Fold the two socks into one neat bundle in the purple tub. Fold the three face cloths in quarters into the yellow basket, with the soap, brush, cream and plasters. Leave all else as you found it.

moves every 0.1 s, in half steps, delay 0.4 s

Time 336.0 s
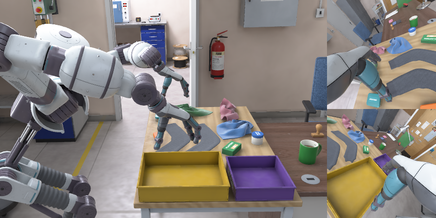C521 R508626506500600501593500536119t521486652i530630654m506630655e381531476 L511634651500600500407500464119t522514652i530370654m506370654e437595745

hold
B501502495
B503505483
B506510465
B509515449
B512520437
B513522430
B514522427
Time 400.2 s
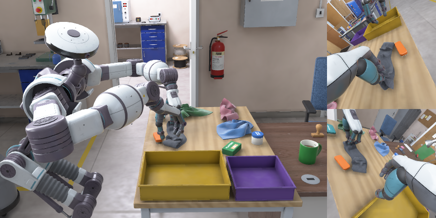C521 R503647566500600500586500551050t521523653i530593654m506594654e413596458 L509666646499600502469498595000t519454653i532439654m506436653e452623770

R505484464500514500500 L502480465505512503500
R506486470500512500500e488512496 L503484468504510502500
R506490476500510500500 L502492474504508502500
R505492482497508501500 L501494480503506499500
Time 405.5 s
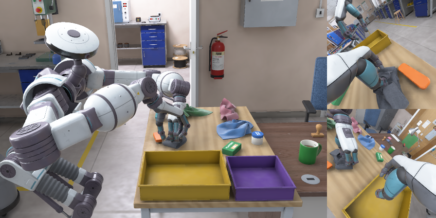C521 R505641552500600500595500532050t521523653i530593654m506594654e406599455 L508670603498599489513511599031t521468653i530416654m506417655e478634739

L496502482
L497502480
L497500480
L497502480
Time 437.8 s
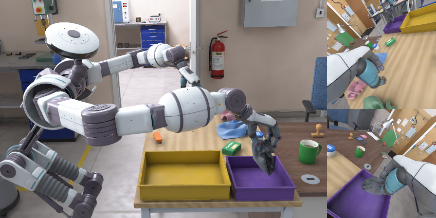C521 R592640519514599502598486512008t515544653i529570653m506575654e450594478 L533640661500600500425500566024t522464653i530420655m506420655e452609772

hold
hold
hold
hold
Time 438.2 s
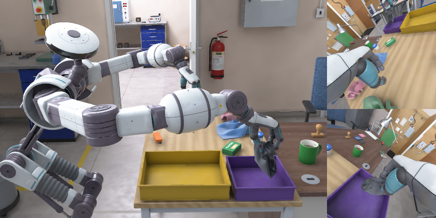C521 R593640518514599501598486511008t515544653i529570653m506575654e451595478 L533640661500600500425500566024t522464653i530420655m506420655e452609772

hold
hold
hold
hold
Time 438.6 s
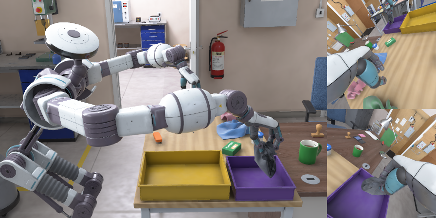C521 R593640518514599501598486511008t515544653i529570653m506575654e451595478 L533640661500600500425500566024t522464653i530420655m506420655e452609772

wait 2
R502502501
R506506501502502501500
R509510500
R509510500
R507510499
R507508499
R505510498
R506510501
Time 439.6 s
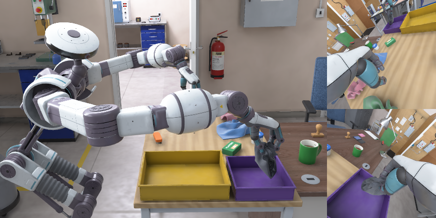C521 R594642518514599502599486510008t515544653i529570653m506575654e452595479 L533640661500600500425500566024t522464653i530420655m506420655e452609772

R506510501500502500500e506494505
R506510501
R505508498
R505514498
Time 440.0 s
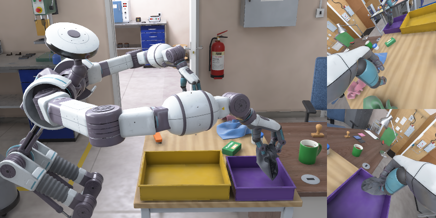C521 R596644518514599502599486510008t515544653i529570653m506575654e453596480 L533640661500600500425500566024t522464653i530420655m506420655e452609772

R505512498
R504512500500502500500
R504510502
R504510502
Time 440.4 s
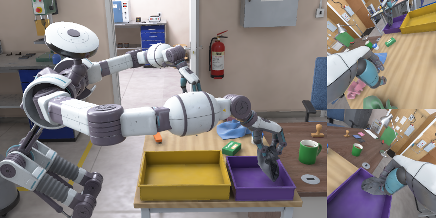C521 R597646518513599502599486510008t515544653i529570653m506575654e454596481 L533640661500600500425500566024t522464653i530420655m506420655e452608772

R504512500
R503512499
R503512499501502498500
R502510501
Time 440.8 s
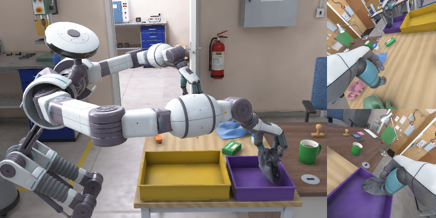C521 R598648518513599502599486509008t515544653i529570653m506575654e455597481 L533640661500600500425500566024t522464653i530420655m506420655e452608772

R502512501
R502512501
R501512498500502500500
R498512499
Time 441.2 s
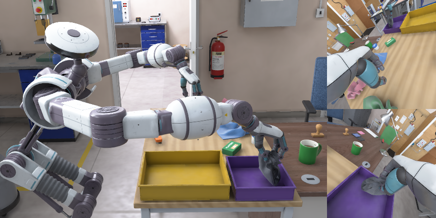C521 R598651518514599502599486508008t515544653i529570653m506575654e455598481 L533640661500600500425500566024t522464653i530420655m506420655e452608772

R498512499
R498512499
R498512499
R497512501
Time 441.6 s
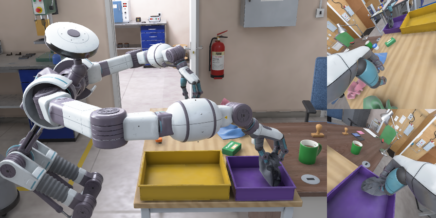C521 R599653518514599502599486508008t515544653i529570653m506575654e455599481 L533640661500600500425500566024t522464653i530420655m506420655e452608772

R496510500
R496510500501500498500
R494510499
R492510498
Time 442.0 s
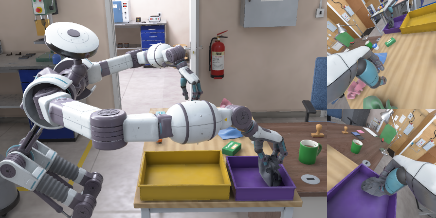C521 R598656518514599502599486508008t515544653i529570653m506575654e455600481 L533640661500600500425500566024t522464653i530420655m506420655e452608772

R492510498
R492510498499502497500
R494510499e494496495
R492510498
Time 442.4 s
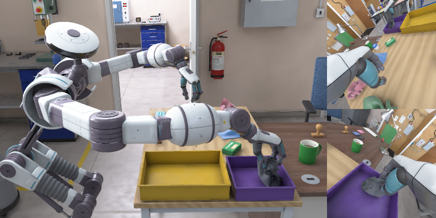C521 R597658518515599502599485508008t515544653i529570653m506575654e454601480 L533640661500600500425500566024t522464653i530420655m506420655e452608772

R493508501
R492508498
R492508498501500498500
R492508498
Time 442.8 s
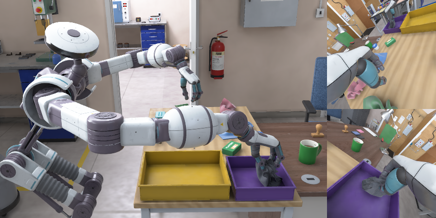C521 R596660518516599501598484507008t515544653i529570653m506575654e452601479 L533640661500600500425500566024t522464653i530420655m506420655e452608772

R491510500
R491510500
R492510498
R492508498501500498500
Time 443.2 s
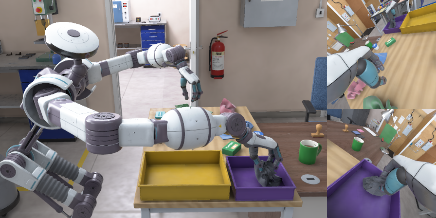C521 R594661518517599502598483507008t515544653i529570653m506575654e450602477 L533640661500600500425500566024t522464653i530420655m506420655e452608772

R492510498
R491510500
R491510500
R492508498
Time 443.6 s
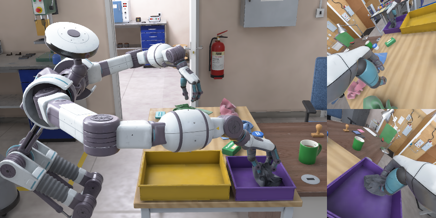C521 R592663517517599502598483507008t515544653i529570653m506575654e449603476 L533640661500600500425500566024t522464653i530420655m506420655e452608772

R492510498501500498500
R492508498
R492510498
R493508501
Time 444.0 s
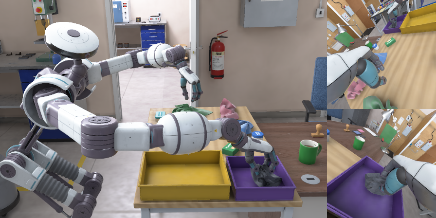C521 R591665517518598502598482507008t515544653i529570653m506575654e447603475 L533640661500600500425500566024t522464653i530420655m506420655e452608772

R493510501498500499500
R491508500
R492508498501500498500
R492508498
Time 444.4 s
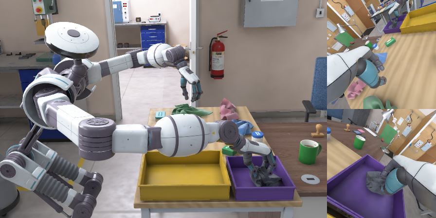C521 R589667517518598502598482507008t515544653i529570653m506575654e446604474 L533640661500600500425500566024t522464653i530420655m506420655e452608772

R492510498
R491510500
R491510500e491494495
R491510500e489496495
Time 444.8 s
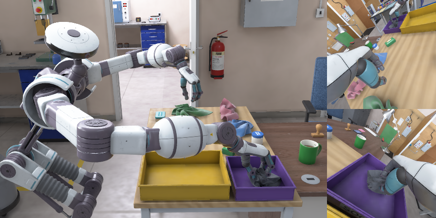C521 R587669517519598502598481508008t515544653i529570653m506575654e444605472 L533640661500600500425500566024t522464653i530420655m506420655e452608772

R491508500499500497500
R489510499
R491508500
R494506499
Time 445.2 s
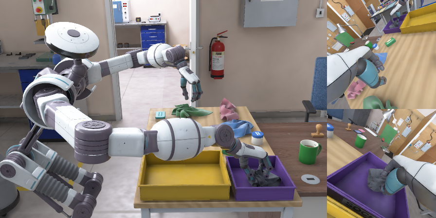C521 R586671517519598502598480508008t515544653i529570653m506575654e443605472 L533640661500600500425500566024t522464653i530420655m506420655e451608772

hold
hold
hold
hold
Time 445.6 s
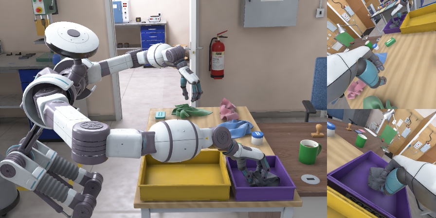C521 R584672517521598502598479508008t515544653i529570653m506575654e441606470 L533640661500600500425500566024t522464653i530420655m506420655e451608772

Rt509526490i500485494
R498502499t508515495i501494498m500497498
R496502498501502503500t507498499i501506500m500504499
R494500499500502504500t506490501i501512501m500507500
R494498499499500506500t505489501i500512501m500507501
R494498499498500508500t503490501i500510501m500505501
R494498499500500509500t501496500i500506500
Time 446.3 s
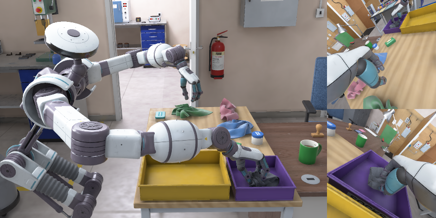C521 R583672516520598502598480508010t517543652i530572654m506576654e441606470 L533640661500600500425500566024t522464653i530420655m506420655e452608772

R495496502500500509500t499500500m500502500
R496496500499500511500m500501500
R497494501499500511500t499504500m500499500
R496494500499500511500t500507499i500496500m500497500
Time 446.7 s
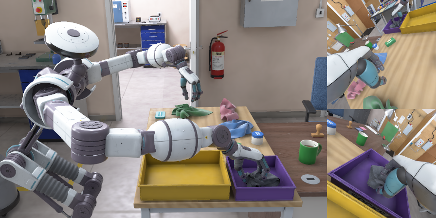C521 R582672516515599501599485507031t522532653i530584655m506584655e442605471 L533640661500600500425500566024t522464653i530420655m506420655e451608772

R495494502500500509500t501510498i500493499m500496499
R496494500498500508500t501509498m500496499
R496494500499500506500t500504499
R496494500499500506500t500499500i499500500
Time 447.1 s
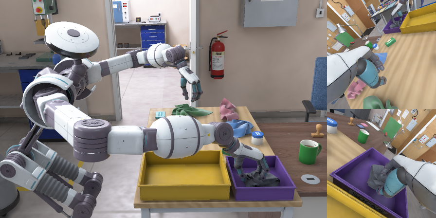C521 R580671516508600501599492507028t521536653i530585654m506584655e443604472 L533640661500600500425500566024t522464653i530420655m506420655e452608772

R494494499499500506500t499497501i500501501
R496492500500500504500t500497501
R496494500500500504500t500497501
R497496501t500495501m500501501
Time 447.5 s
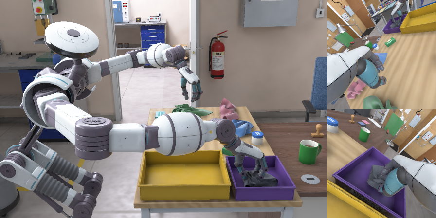C521 R579670516503600500600497508017t522542652i530580654m506580654e444603473 L533640661500600500425500566024t522464653i530420655m506420655e452608772

Rt500494501i500501500m500503501
hold
hold
hold
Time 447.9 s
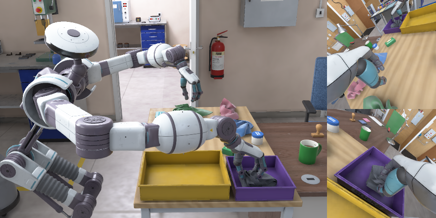C521 R578669516500600500600500508023t522537653i530581655m506580654e445602473 L533640661500600500425500566024t522464653i530420655m506420655e452608772

hold
R500490500e502492501
R500480500e502488501
R500468500e497484501
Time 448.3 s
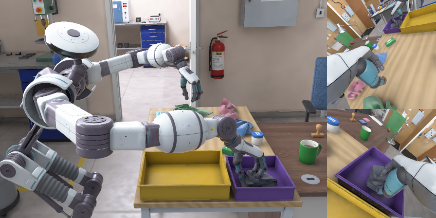C521 R578669516500600500600500508028t522534654i530582655m506583655e445602473 L533640661500600500425500566024t522464653i530420655m506420655e452608772

R499460502
R499450502
R497454505499498502500
R501448512500496500500
R500448518500494500500
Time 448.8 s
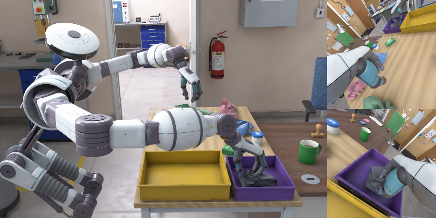C521 R578664516500600500600500508028t522534654i530582655m506583655e444599473 L533640661500600500425500566024t522464653i530420655m506420655e451607772

R496448525500494500500e504478506 Le499500502
R496448529502494501500e509476509
R497454532e511480510
R500462531499496502500e511486510
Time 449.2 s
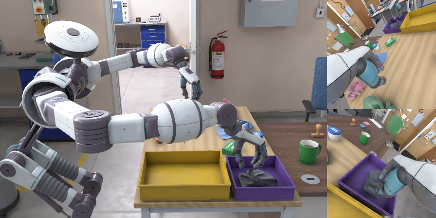C521 R578653519500600500599500510028t522534654i530582655m506583655e444596473 L533640661500600500425500566024t522464653i530420655m506420655e451607772

R497472528e507486508 Le499504502
R499478520500498500500
R497492510500498500500
hold
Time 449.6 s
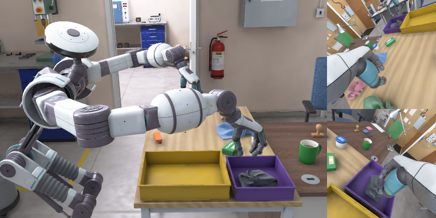C521 R577643525500600500599500513028t522534654i530582655m506583655e446592475 L533640661500600500425500566024t522464653i530420655m506420655e451607772

R500500500
hold
Rt500503500i500499500m500498500
R506502496500502500500t500507500i500495500m500494500
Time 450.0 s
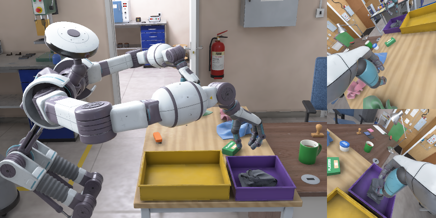C521 R577640527500600500599500515028t522534654i530582655m506583655e446591476 L533640661500600500425500566024t522464653i530420655m506420655e451608772

R513504491
R521506486500504500500t500506500i500495500m500494500
R525508481500506500500t500505500i500495500m500494500
R531510480500506500500t500505500i500495500m500494500
R531514478500506500500i500495500
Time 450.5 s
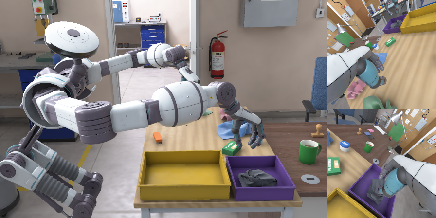C521 R578640527500600500599500514021t522538654i530579655m506579655e447591476 L533640661500600500425500566024t522464653i530420655m506420655e451608772

R531516478500508500500t500503499i500498499m500498499
R529518479500508500500t500507498i500495499m500497499
R528518481499508497500t499500500i500499500m500499500e513502514
R525520481499508497500e514500512
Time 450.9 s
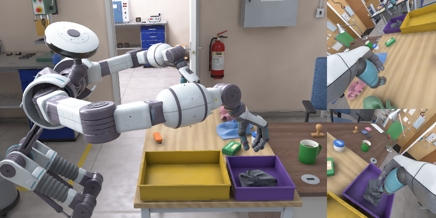C521 R583642523500600500599500511008t522544654i530573655m506572655e451592479 L533640661500600500425500566024t522464653i530420655m506420655e451608772

R522522482500508500500
R522522484500508500500
R520526483498508499500
R516526486498508499500
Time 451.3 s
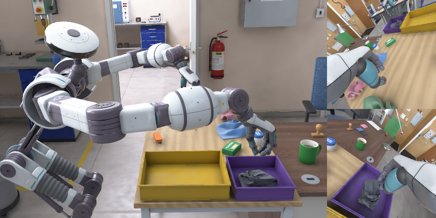C521 R590646519500600500600500504002t521547653i530570654m506570655e454593481 L533640661500600500425500566024t522464653i530420655m506420655e452608772

R513528488500506500500
R512530490501506498500
R511536488
R510540489498504499500
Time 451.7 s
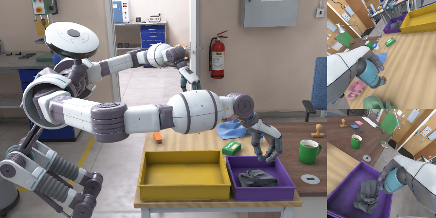C521 R594651515499600500600501499004t521546653i530570654m506570655e457595484 L533640661500600500425500566024t522464653i530420655m506420655e452608772

R507540490500506500500e504506505
R505536494500506500500e503504504
R498526495
R489518499
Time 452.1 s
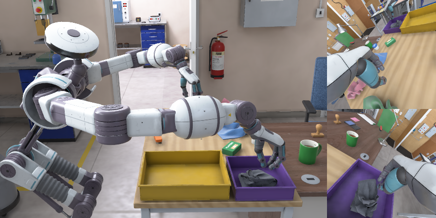C521 R596657513500600501600500496004t521546653i530570654m506570655e458598485 L533640661500600500425500566024t522464653i530420655m506420655e451608772

R477510502
R465508502
R458508503
R455506504
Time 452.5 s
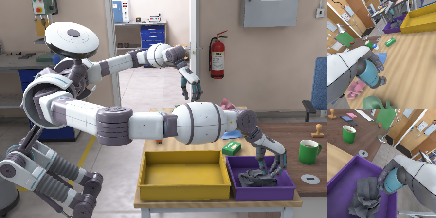C521 R596664512500600500600500493004t521546653i530570654m506570655e459599484 L533640661500600500425500566024t522464653i530420655m506420655e451608772

R455506504
R458506503
R462508503e472498479
R467510503e475494483
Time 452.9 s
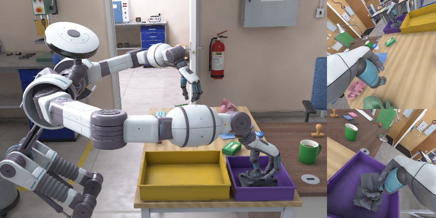C521 R589666513500600500600500493004t521546653i530570654m506570655e452600479 L533640661500600500425500566024t522464653i530420655m506420655e451608772

R477514502
R484520501
R493522501
R496518500
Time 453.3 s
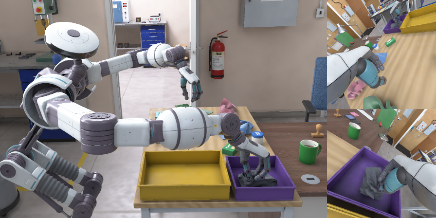C521 R580667514500600500600500493004t521546653i530570654m506570655e446599474 L533640661500600500425500566024t522464653i530420655m506420655e451608772

R498510499500502500500
hold
hold
R500504500
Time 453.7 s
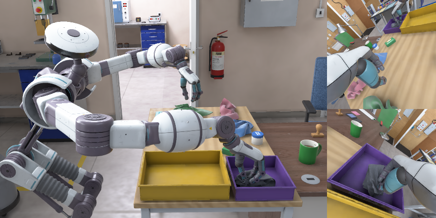C521 R578671514500600500600500493004t521546653i530570654m506570655e445601473 L533640661500600500425500566024t522464653i530420655m506420655e451608772

R500502500t500498500i500502500m500502500
R500492500t500494500i500506501m500505500
R500478500t500489500i500510500m500509500
R498464499t500485499i499514500m500511500
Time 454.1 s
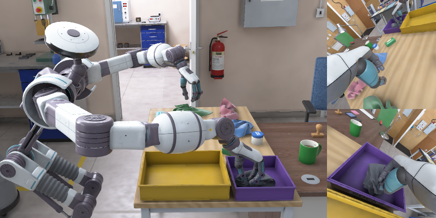C521 R578671514500600500600500492004t521546653i530570654m506570655e445601473 L533640661500600500425500566024t522464653i530420655m506420655e451608772

R498456499t501482499i499516499m500511500
R496448500500498500500t500489500i500510500m500510500e494478499 Le500498500
R495446504500496500500t500496501i501504500
R493448510500494500500
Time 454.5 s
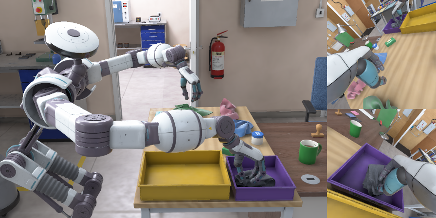C521 R577667514500600500600500492027t521534653i530582654m506580655e444600473 L533640661500600500425500566024t522464653i530420655m506420655e451608772

R492452516499494502500i500499500
R493454523500494500500t500501500
R492454534500494500500
R490456542500492500500e500478504
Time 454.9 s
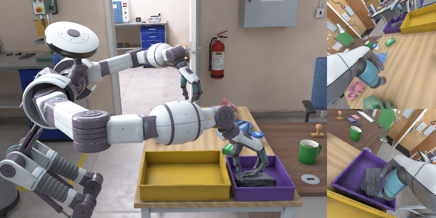C521 R576657514500600500600500494042t521527653i530589654m506588655e443596472 L533640661500600500425500566024t522464653i530420655m506420655e451608772

R488458550499492502500
R485462555499492502500
R486466563502494501500
R487470561502494501500
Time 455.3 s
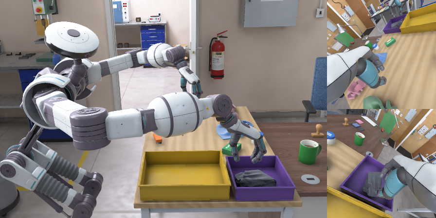C521 R575648521500600500600500499040t522527653i530589654m506588655e443593473 L533640661500600500425500566024t522464653i530420655m506420655e451608772

R489476557500494500500e513480514
R489484548e509486509
R491490536500496500500e509488509
R494494520e506494505
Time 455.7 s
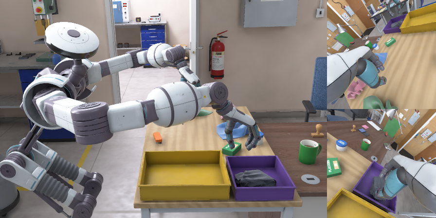C521 R572641533500600500600500504040t522527653i530589654m506588655e444590474 L533640661500600500425500566024t522464653i530420655m506420655e452608772

Re502502501
hold
hold
R501498512t500502500i500499500m500498500 Lt500502500i500499500m500499500
